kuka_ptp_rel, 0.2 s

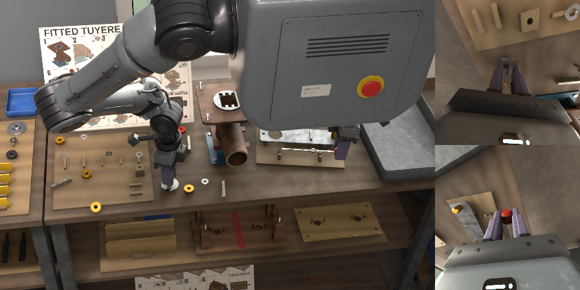R joints 52 47 -105 115 -59 -40 72, 250 -201 913, 0 0 -100, -98 20 0, 24. L joints 18 47 -63 96 -54 -43 -1, 288 249 835, 0 -2 -100, 92 -38 0, 20. Torso joints 633. Base. Camera -872 362 2075, 71 -15 -69, -17 -99 4

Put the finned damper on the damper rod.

R: GRIP(1.0)
L: PTP_REL {A1 -0.13, A2 -0.58, A3 -0.42, A4 -1.33, A5 1.33, A6 0.22, A7 -1.25}
